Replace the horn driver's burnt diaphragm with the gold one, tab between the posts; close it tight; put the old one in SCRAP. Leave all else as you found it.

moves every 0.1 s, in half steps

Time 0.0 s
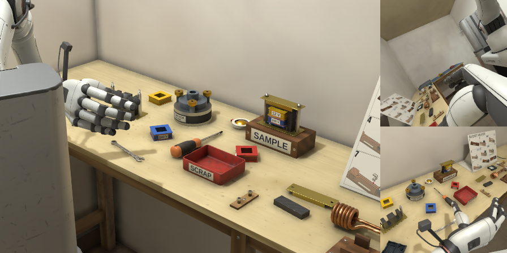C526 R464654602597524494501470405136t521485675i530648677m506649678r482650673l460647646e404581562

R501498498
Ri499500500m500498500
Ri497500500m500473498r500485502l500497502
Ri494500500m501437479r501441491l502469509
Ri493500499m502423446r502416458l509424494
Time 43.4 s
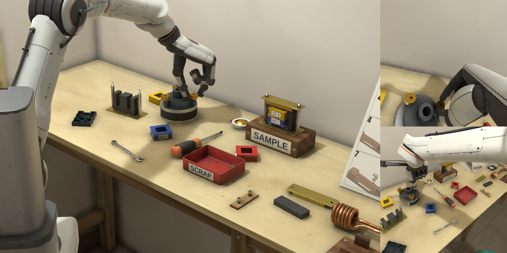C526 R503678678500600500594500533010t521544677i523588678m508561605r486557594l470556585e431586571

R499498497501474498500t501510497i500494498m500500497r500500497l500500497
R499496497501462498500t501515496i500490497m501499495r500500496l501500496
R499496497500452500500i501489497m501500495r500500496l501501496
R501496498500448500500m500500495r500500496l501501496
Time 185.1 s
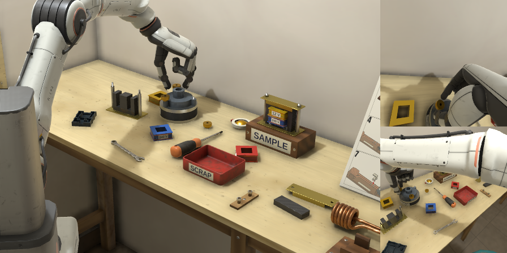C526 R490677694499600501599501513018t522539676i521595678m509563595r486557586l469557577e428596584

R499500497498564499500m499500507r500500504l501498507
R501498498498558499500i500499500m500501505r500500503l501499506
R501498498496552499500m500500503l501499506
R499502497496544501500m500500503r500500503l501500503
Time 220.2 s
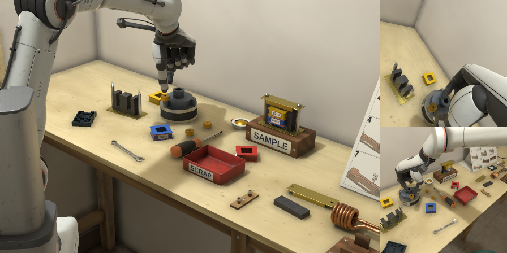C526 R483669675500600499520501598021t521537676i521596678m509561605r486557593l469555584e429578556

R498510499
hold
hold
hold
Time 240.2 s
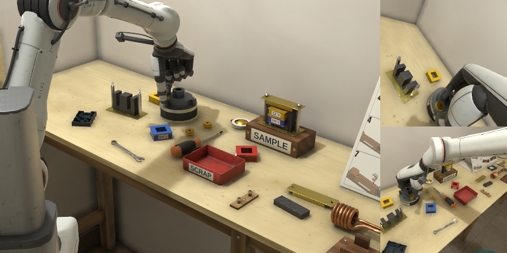C526 R482678675500600500520500598016t521540677i522593678m509562604r486557594l470555585e430579558

Ri500494500
Rt500504500i500494500
R501500498500498500500t500504500i500494500
Rt500500499i500498500
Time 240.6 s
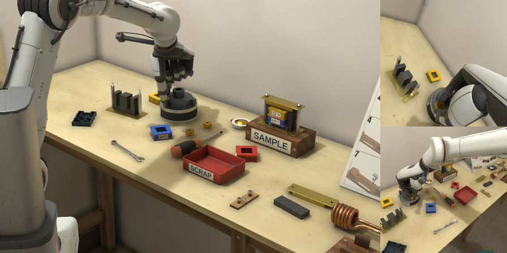C526 R482678675500600500519500598010t521544677i522588679m509562605r486557594l470555585e430579558

R499500497500496500500t500504499i501495498m500500499r500500499l500500499
R499500497500484500500t501509498i502490497m500500495r500500496l501500496
R499498497500468500500t501513497i502487496l501501496
R501498498500452500500m500500495r500500496l502501496
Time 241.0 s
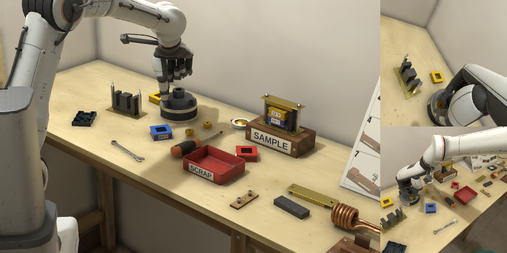C526 R482678675501600500502500600008t522545676i522587678m509562601r486557590l470556581e432580559

R501498498500442500500i502487496m500500496r500500496l501501496
R501498498500436500500m500500496r500501496
R501498498499432502500m500500496r500501496l500501497
R501498498499428502500m500500496r500501496l500501497
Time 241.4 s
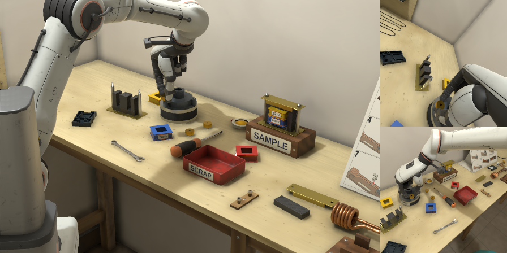C526 R482678675501600500453500588008t522545676i522587678m509563596r486558585l470557577e440586566

R501500498499428502500m500500496r500501496l500501497
R499500497497428501500m500500496r500501496l500501497
R499500497497428501500m500500496l500501497
R501500498497434501500m500501496r500502498l500501498
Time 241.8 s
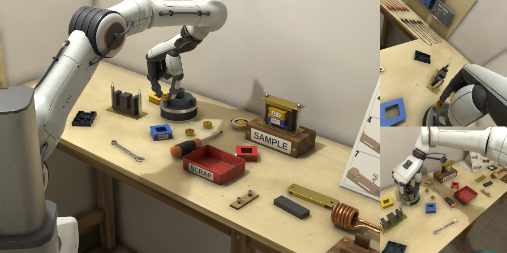C526 R482678675501600502414500552008t522545676i522587678m509563591r486559581l469559573e450600578

R501500498496440501500
R499500497496452501500
R499500497496466501500r499502499
R499500496497480501500
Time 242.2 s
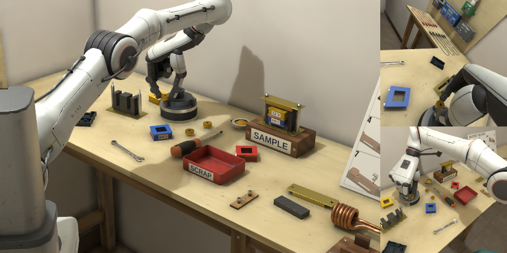C526 R482678675500600501402500522009t522545676i522587678m510564589r486561580l469559573e455616588

hold
hold
R499500497498508499500t500510497i501488496
R501498498498518499500t500505499i500495499
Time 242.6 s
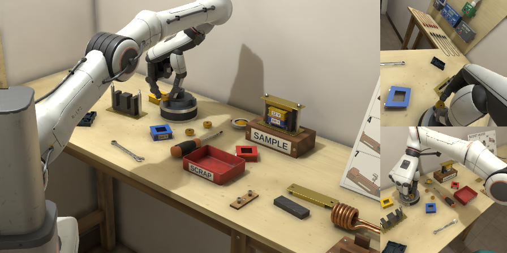C526 R482678675500600500403500524009t521545676i522587678m510564589r486561580l469559572e456618589

R501498496498536499500t501500500i500501500
R501496498501552498500t501499500i500501500
R501494498503562499500t501498500i500502500
R499494497504570499500t501497500i500502500
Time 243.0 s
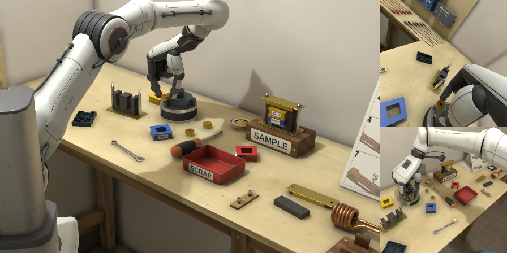C526 R482678675500600498420501560012t521544676i522590678m510564589r486561580l469559572e451603580

R499494497504576499500t501496500i500503500
R499494497503578499500t500496500i500504500m500498507r500497504l501497504
R499494497503578499500m500499506r500498504l501496505
R497494497505576497500m499499511r500497509l500499506
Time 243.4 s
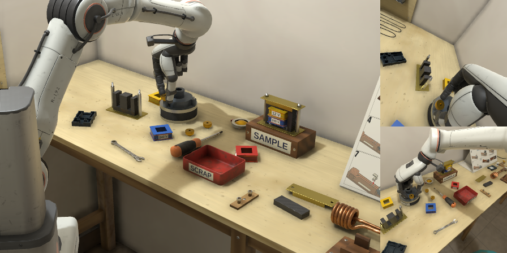C526 R483678675499600498466501594018t522539676i522594678m510562595r486559584l469556576e441588567

R497494497505572497500m499500506r500499506l501499504
R497494497503566497500m499501506
R497496497501554496500m500500503r500500503l501500502
R498498499503540497500m500500503r500500503l501500502
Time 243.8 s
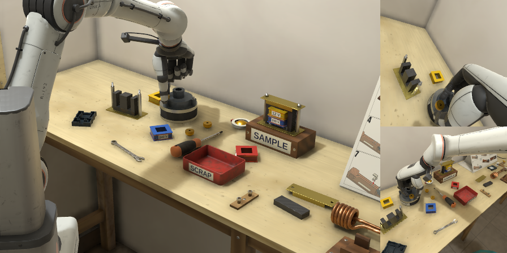C526 R482678675499600500511501599018t522539676i522595679m509562602r486558590l469556580e432580559

R498500499503528499500m500500503r500500503l500500502
Rm500500503r500500503l500500502
Rm500500503l500500503
R498496499r500499502
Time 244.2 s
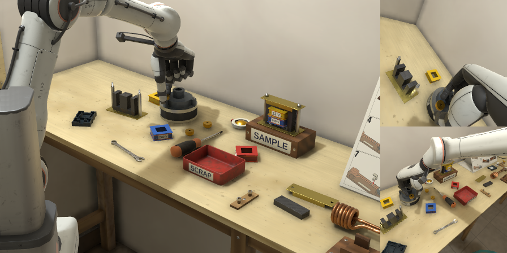C526 R482678675500600500520500598018t522539676i522595679m509562605r486558593l469556584e430579558

hold
Rt500504500i500494499
Rl501500500
Ri500494500
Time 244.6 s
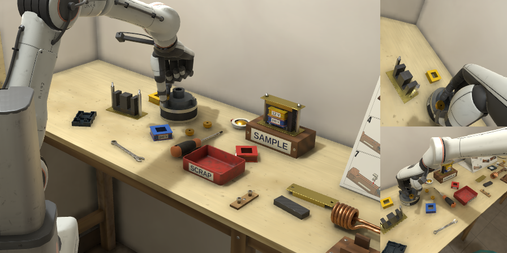C526 R482678675500600500520500598012t522542676i522590678m509562606r486557594l470556585e430579558

Rt500503500i500496500
R499498497500498500500t500503500i500496500
Rt499500500i500499500
R501498498498492499500t500504499i501494498m500500498r500500498l500500499
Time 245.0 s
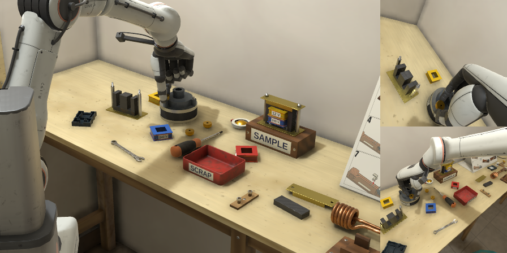C526 R482678675500600500518500598011t522543677i522588678m509562606r486557594l470556584e430579558

R501500498498478499500t500508498i501490497m500499495r500500496l501500496
R499500497500464500500t501511497i502487496r500500496
R499498497502450501500i501488497m500500495r500500496l501501496
R501498498500440500500t500511497m500500495r500500496l501501496
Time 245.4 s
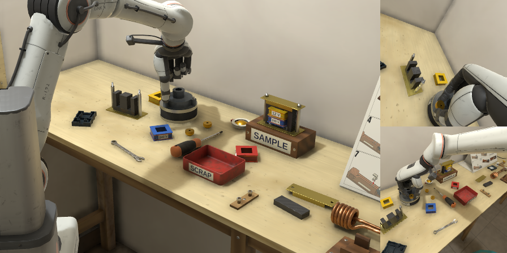C526 R482678675501600500488500599008t523545676i522587678m509562600r486557589l470556580e434581560

R501498498500434500500r500500496
R501500498499428502500i502488496m500500496r500501496l500501497
R501500498499428502500m500500496r500501496l500501497
R501500496499428502500
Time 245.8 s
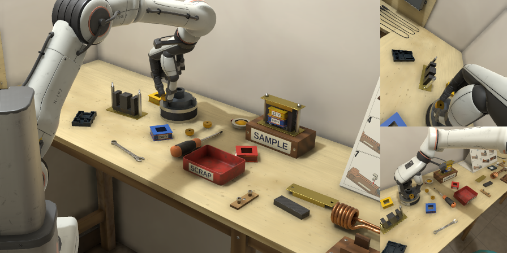C526 R482678675501600501439500579008t523545676i522586678m509562595r486557584l470558576e443590569

R501500496497428501500m500500496r500501496l500501497
R501500498497430501500
R499500497497436501500m500501497r499502498l500501498
R499500497497442501500
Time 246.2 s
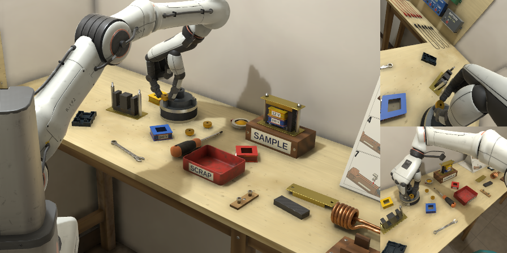C526 R482678675501600502408500539008t523545676i522587678m509562591r486559581l469559573e452605582

R501500498496456501500t498510497m500502498r499502499l500501499
R501500498496470501500
R499500496498484499500r500502499
R499500496498494499500
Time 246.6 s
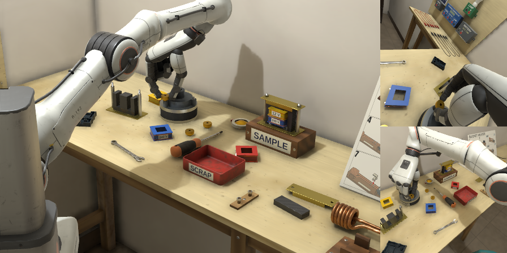C526 R482678675500600501402500520009t523545676i522587678m509564589r486561580l469560572e455618589

hold
hold
R501498498498508499500t499507498i501490497
R501498498498518499500t500502499i501497499
